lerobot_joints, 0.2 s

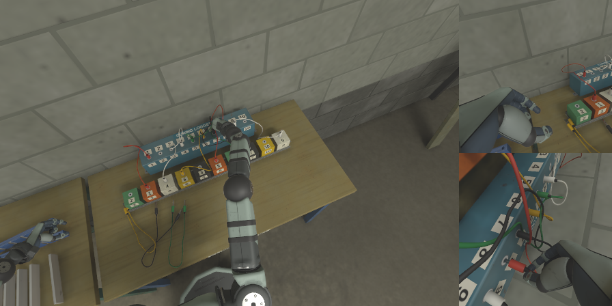R joints 110 15 -20 47 -29 -1 -63, 756 -395 967, 57 -49 -66, 65 76 0, 0, tips 13 33 104, 14 46 104, 5 37 57, -8 34 51. L joints 159 17 -34 108 -45 -15 6, 509 302 1078, 8 -57 -82, -99 -13 0, 15, tips 13 -20 104, 13 -59 105, 5 -36 62, -8 -34 56. Torso joints 704. Base. Camera 119 -223 1915, 45 -13 -89, -39 -92 -6
{"right_j1.pos": 109.9, "right_j2.pos": 15.4, "right_j3.pos": -19.8, "right_j4.pos": 47.4, "right_j5.pos": -28.7, "right_j6.pos": -1.0, "right_j7.pos": -63.2, "right_grip.pos": 0, "right_thumb_x.pos": 12.7, "right_thumb_y.pos": 32.5, "right_thumb_z.pos": 103.7, "right_index_x.pos": 13.8, "right_index_y.pos": 45.6, "right_index_z.pos": 104.2, "right_middle_x.pos": 5.3, "right_middle_y.pos": 36.6, "right_middle_z.pos": 57.3, "right_ring_x.pos": -8.2, "right_ring_y.pos": 34.2, "right_ring_z.pos": 51.4, "left_j1.pos": 159.0, "left_j2.pos": 16.9, "left_j3.pos": -34.2, "left_j4.pos": 108.3, "left_j5.pos": -45.5, "left_j6.pos": -15.3, "left_j7.pos": 6.3, "left_grip.pos": 19, "left_thumb_x.pos": 12.6, "left_thumb_y.pos": -19.8, "left_thumb_z.pos": 104.5, "left_index_x.pos": 12.8, "left_index_y.pos": -59.2, "left_index_z.pos": 105.4, "left_middle_x.pos": 5.4, "left_middle_y.pos": -36.3, "left_middle_z.pos": 62.4, "left_ring_x.pos": -8.5, "left_ring_y.pos": -33.8, "left_ring_z.pos": 55.6, "t1.pos": 704.0, "forward.pos": 0.0, "left.pos": 0.0, "turn_left.pos": 0.0}

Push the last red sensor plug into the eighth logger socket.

{"right_j1.pos": 109.8, "right_j2.pos": 15.4, "right_j3.pos": -19.8, "right_j4.pos": 47.4, "right_j5.pos": -28.6, "right_j6.pos": -1.0, "right_j7.pos": -63.3, "right_grip.pos": 0, "right_thumb_x.pos": 13.7, "right_thumb_y.pos": 39.4, "right_thumb_z.pos": 101.6, "right_index_x.pos": 15.0, "right_index_y.pos": 38.7, "right_index_z.pos": 102.3, "right_middle_x.pos": 5.3, "right_middle_y.pos": 36.7, "right_middle_z.pos": 55.0, "right_ring_x.pos": -8.2, "right_ring_y.pos": 34.1, "right_ring_z.pos": 49.1, "left_j1.pos": 158.9, "left_j2.pos": 16.9, "left_j3.pos": -34.1, "left_j4.pos": 108.2, "left_j5.pos": -45.5, "left_j6.pos": -15.3, "left_j7.pos": 6.3, "left_grip.pos": 19, "left_thumb_x.pos": 12.6, "left_thumb_y.pos": -20.1, "left_thumb_z.pos": 104.4, "left_index_x.pos": 12.4, "left_index_y.pos": -59.7, "left_index_z.pos": 105.4, "left_middle_x.pos": 5.4, "left_middle_y.pos": -36.5, "left_middle_z.pos": 62.0, "left_ring_x.pos": -8.4, "left_ring_y.pos": -34.0, "left_ring_z.pos": 55.1, "t1.pos": 704.0, "forward.pos": 0.0, "left.pos": -0.1, "turn_left.pos": 0.0}
